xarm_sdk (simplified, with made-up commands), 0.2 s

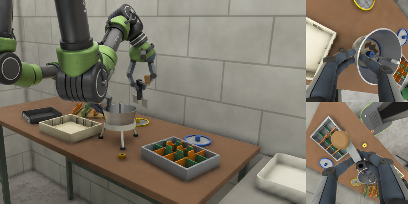R 432 9 300, -2 2 -100, -89 46 3, 6, tips 0 -10 144, 12 14 146, -12 13 146. L 437 299 144, 43 -7 -90, 56 -76 33, 7, tips 0 13 145, 12 -11 147, -12 -11 147. Base. Camera -127 -809 497, 58 77 -25, 80 -59 3
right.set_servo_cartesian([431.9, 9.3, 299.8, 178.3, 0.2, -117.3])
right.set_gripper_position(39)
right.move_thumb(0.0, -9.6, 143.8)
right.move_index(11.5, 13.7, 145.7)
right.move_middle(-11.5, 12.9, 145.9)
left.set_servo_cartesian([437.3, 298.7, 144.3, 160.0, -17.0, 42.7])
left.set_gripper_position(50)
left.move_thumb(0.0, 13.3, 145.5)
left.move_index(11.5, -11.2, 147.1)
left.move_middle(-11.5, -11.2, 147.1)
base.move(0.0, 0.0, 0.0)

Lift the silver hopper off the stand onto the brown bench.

right.set_servo_cartesian([431.7, 9.0, 299.9, 178.3, 0.2, -117.3])
right.set_gripper_position(0)
right.move_thumb(0.0, 18.1, 127.1)
right.move_index(11.5, -13.2, 131.7)
right.move_middle(-11.5, -13.1, 132.8)
left.set_servo_cartesian([437.3, 299.2, 142.9, 160.0, -17.0, 42.7])
left.set_gripper_position(2)
left.move_thumb(0.0, 8.3, 145.5)
left.move_index(11.5, -5.2, 147.1)
left.move_middle(-11.5, -5.2, 147.1)
base.move(0.2, 0.0, 0.0)
